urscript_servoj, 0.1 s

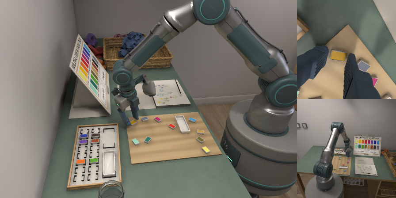R joints 14 43 95 -13 52 -128, 553 -170 40, -20 -13 -97, -82 -52 24, 34. Torso joints 161. Base. Camera 651 634 671, -16 -82 -55, -98 17 4
servoj([0.2365, 0.7533, 1.6593, -0.2191, 0.9048, -2.2266])
rq_move(159)
set_torso([0.161])
set_base([0.000, 0.000, 0.0000])

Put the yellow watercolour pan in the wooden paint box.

servoj([0.2402, 0.7557, 1.6698, -0.2222, 0.8915, -2.2260])
set_base([0.000, 0.000, 0.0001])
